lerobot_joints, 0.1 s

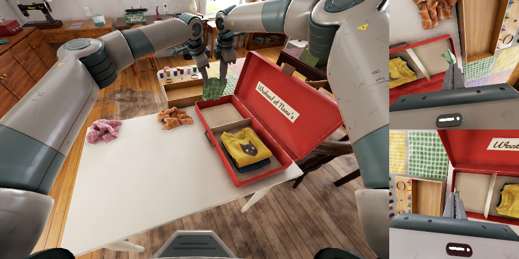R joints 111 10 -125 55 -67 72 113, 822 -142 207, 20 -9 -97, -95 -28 -17, 3. L joints 96 7 -89 60 92 -72 -23, 798 -58 206, 25 -28 -93, 95 27 17, 3. Torso joints 643. Base. Head 0 48. Camera 136 0 586, 67 0 -75, 0 -100 0
{"right_j1.pos": 110.8, "right_j2.pos": 10.2, "right_j3.pos": -124.6, "right_j4.pos": 55.5, "right_j5.pos": -67.1, "right_j6.pos": 72.2, "right_j7.pos": 112.7, "right_grip.pos": 3, "left_j1.pos": 95.9, "left_j2.pos": 7.4, "left_j3.pos": -89.3, "left_j4.pos": 59.8, "left_j5.pos": 92.5, "left_j6.pos": -71.8, "left_j7.pos": -22.8, "left_grip.pos": 2, "t1.pos": 642.5, "forward.pos": 0.0, "left.pos": 0.0, "turn_left.pos": 0.0, "pan.pos": 0.0, "tilt.pos": 48.0}

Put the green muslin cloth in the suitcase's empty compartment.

{"right_j1.pos": 111.0, "right_j2.pos": 10.6, "right_j3.pos": -124.7, "right_j4.pos": 56.6, "right_j5.pos": -67.3, "right_j6.pos": 71.9, "right_j7.pos": 113.3, "right_grip.pos": 4, "left_j1.pos": 95.9, "left_j2.pos": 7.6, "left_j3.pos": -89.3, "left_j4.pos": 60.6, "left_j5.pos": 92.3, "left_j6.pos": -71.7, "left_j7.pos": -22.3, "left_grip.pos": 0, "t1.pos": 642.5, "forward.pos": -0.1, "left.pos": 0.1, "turn_left.pos": 0.0, "pan.pos": -0.1, "tilt.pos": 48.0}
